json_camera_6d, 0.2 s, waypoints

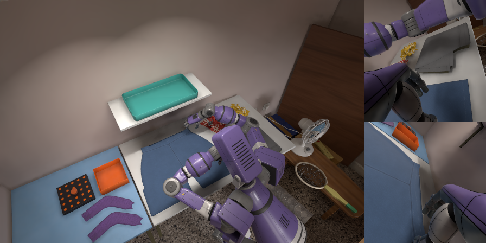R 70 45 1622, -4 55 83, -100 2 -6, 46, tips 15 16 124, 21 77 125, 4 78 126, -12 78 122. L 246 236 1405, 3 67 74, -46 66 -59, 47, tips 15 -16 124, 21 -78 125, 4 -77 125, -12 -78 122. Base. Camera 1329, -3 -67 -74
{"right": {"position": [0.070, 0.045, 1.622], "rotation": [0.053, 0.832, -0.552, -0.998, 0.021, -0.064], "gripper": 0.046, "thumb": [0.015, 0.016, 0.124], "index": [0.021, 0.077, 0.125], "middle": [0.004, 0.078, 0.126], "ring": [-0.012, 0.078, 0.122]}, "left": {"position": [0.246, 0.236, 1.405], "rotation": [0.887, 0.324, -0.329, -0.461, 0.664, -0.589], "gripper": 0.047, "thumb": [0.015, -0.016, 0.124], "index": [0.021, -0.078, 0.125], "middle": [0.004, -0.077, 0.125], "ring": [-0.012, -0.078, 0.122]}, "base": [0.000, 0.000, 0.000]}

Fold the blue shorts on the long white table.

{"right": {"position": [0.063, 0.037, 1.637], "rotation": [0.110, 0.840, -0.532, -0.994, 0.081, -0.078], "gripper": 0.046, "thumb": [0.015, 0.016, 0.124], "index": [0.021, 0.077, 0.125], "middle": [0.004, 0.078, 0.126], "ring": [-0.012, 0.078, 0.122]}, "left": {"position": [0.290, 0.241, 1.419], "rotation": [0.814, 0.414, -0.407, -0.580, 0.613, -0.537], "gripper": 0.047, "thumb": [0.015, -0.016, 0.124], "index": [0.021, -0.078, 0.125], "middle": [0.004, -0.078, 0.125], "ring": [-0.012, -0.078, 0.122]}, "base": [0.000, 0.000, 0.000]}
